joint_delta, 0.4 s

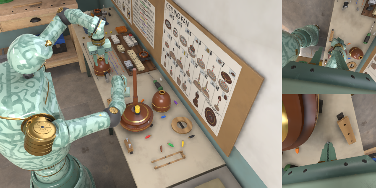R joints 76 -12 -89 57 90 -77 23, 492 170 35, 10 29 -95, -94 35 1, 2. L joints 124 43 -90 114 157 -123 24, 402 176 342, -1 2 -100, 100 -3 -1, 42. Torso joints 313. Base. Camera 212 -854 1103, 27 67 -70, 93 -38 -1

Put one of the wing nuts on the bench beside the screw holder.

R494498498492494507493498 B500500500
